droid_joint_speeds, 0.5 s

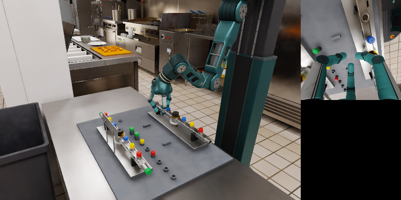R joints -10 13 113 -33 -100 -138, 465 6 121, -1 -1 -100, -69 72 0, 27, tips 0 -22 152, 19 11 152, -19 11 152. Torso joints 637. Base. Camera 937 762 571, -44 -80 -41, -88 48 0

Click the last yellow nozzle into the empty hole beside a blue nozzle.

[-0.14, 0.52, -1.09, -0.06, 0.37, 0.49, 0.82, 0.000, 0.000, 0.000, 0.000, 0.000, 0.000, 0.000, 0.000, 0.000, 0.000, 0.000, 0.000, 0.000]
